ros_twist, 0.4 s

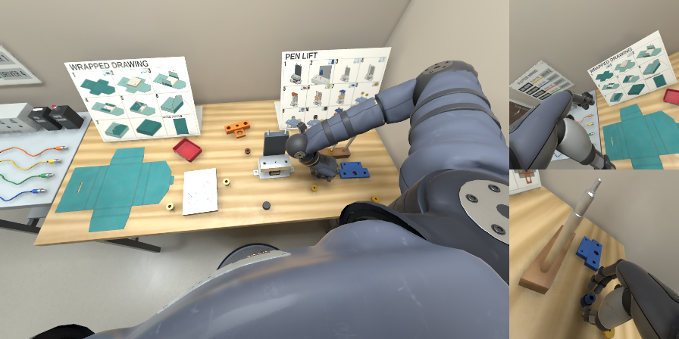R 325 -378 27, -4 -10 -99, -43 -90 10, 30, tips 15 24 124, 24 69 125, 6 69 125, -10 40 66, -21 39 60. L 508 342 458, 0 0 -100, -100 0 0, 96, tips 15 12 123, 23 -106 124, 6 -106 125, -10 -40 66, -21 -39 59. Base. Head -21 61. Camera 111 -24 640, 46 -18 -87, -36 -93 0

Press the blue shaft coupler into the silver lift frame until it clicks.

right_twist: {linear: {x: 0.000, y: 0.000, z: 0.000}, angular: {x: 0.00, y: 0.00, z: 0.00}}
right_gripper: {position: 0.015}
right_thumb: {thumb_x: 0.000, thumb_y: 0.023, thumb_z: 0.000}
right_index: {index_x: 0.000, index_y: -0.019, index_z: 0.000}
right_middle: {middle_x: 0.000, middle_y: -0.021, middle_z: 0.000}
right_ring: {ring_x: 0.000, ring_y: 0.000, ring_z: 0.000}
right_little: {little_x: 0.000, little_y: 0.000, little_z: 0.000}
left_twist: {linear: {x: 0.000, y: 0.000, z: 0.000}, angular: {x: 0.00, y: 0.00, z: 0.00}}
left_gripper: {position: 0.096}
left_thumb: {thumb_x: 0.000, thumb_y: 0.000, thumb_z: 0.000}
left_index: {index_x: 0.000, index_y: 0.000, index_z: 0.000}
left_middle: {middle_x: 0.000, middle_y: 0.000, middle_z: 0.000}
left_ring: {ring_x: 0.000, ring_y: 0.000, ring_z: 0.000}
left_little: {little_x: 0.000, little_y: 0.000, little_z: 0.000}
cmd_vel: {linear: {x: 0.000, y: 0.000}, angular: {z: 0.000}}
head: {pan: 0.00, tilt: 0.00}
